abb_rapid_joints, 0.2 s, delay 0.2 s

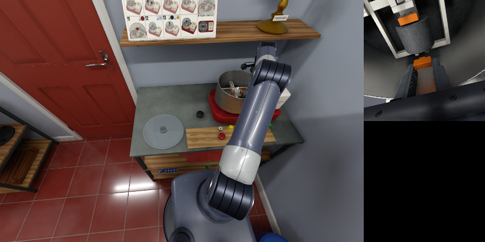R joints 30 65 33 -9 78 63, 620 -360 201, -1 -17 -98, 100 -2 -1, 27. Torso joints 539. Base. Camera 13 145 773, 57 -6 -82, -11 -99 0
MoveAbsJ [29.8,64.8,32.7,-9.1,78.0,62.8], vmax, fine, tool0;
g_MoveTo 26.9;
Set_torso [538.6];
Set_base [0.0,0.0,0.0];

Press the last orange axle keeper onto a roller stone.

MoveAbsJ [29.9,65.2,33.3,-9.1,76.9,62.9], vmax, fine, tool0;
g_MoveTo 15.9;
